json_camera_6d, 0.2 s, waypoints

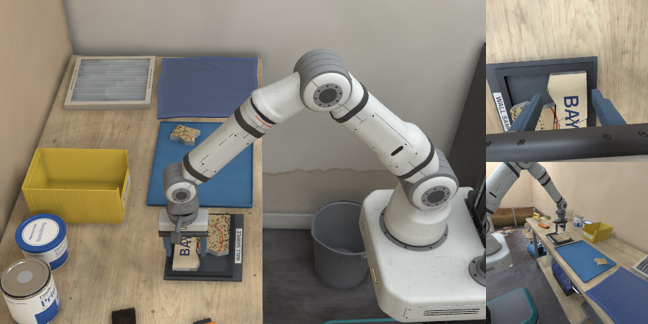R -134 208 1512, -1 73 68, -100 -1 0, 70. Base. Camera 1237, 1 -73 -68
{"arm": {"position": [-0.134, 0.208, 1.512], "rotation": [-0.002, 0.680, -0.733, -1.000, -0.006, -0.002], "gripper": 0.070}, "base": [0.000, 0.000, 0.000]}

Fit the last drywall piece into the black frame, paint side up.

{"arm": {"position": [-0.136, 0.175, 1.511], "rotation": [0.137, 0.675, -0.725, -0.990, 0.083, -0.110], "gripper": 0.080}, "base": [0.000, 0.000, 0.000]}
